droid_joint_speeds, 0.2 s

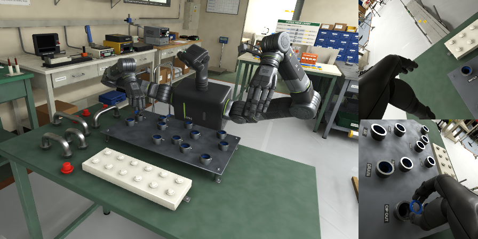R joints 133 73 -77 126 119 -78 2, 385 -205 953, 1 0 -100, 51 86 1, 25, tips 15 26 124, 23 65 125, 6 67 125, -10 42 56, -22 42 51. L joints 156 56 -81 90 97 -108 36, 472 314 1136, 0 0 -100, -100 0 0, 96, tips 15 12 123, 21 -106 124, 4 -106 125, -13 -107 122, -28 -104 102. Torso joints 102. Base. Camera 1240 398 1411, -83 -37 -43, -44 89 8

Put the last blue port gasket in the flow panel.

[-0.04, 0.16, 0.04, 0.22, 0.02, 0.03, 0.02, 0.90, 0.000, 0.000, 0.000, 0.000, 0.000, 0.000, 0.000, 0.000, 0.000, -0.005, 0.008, -0.003, 0.000, 0.000, 0.000, 0.00, 0.00, 0.00, 0.00, 0.00, 0.00, 0.00, 0.00, 0.000, 0.000, 0.000, 0.000, 0.000, 0.000, 0.000, 0.000, 0.000, 0.000, 0.000, 0.000, 0.000, 0.000, 0.000, 0.000, 0.000, 0.000, 0.00]
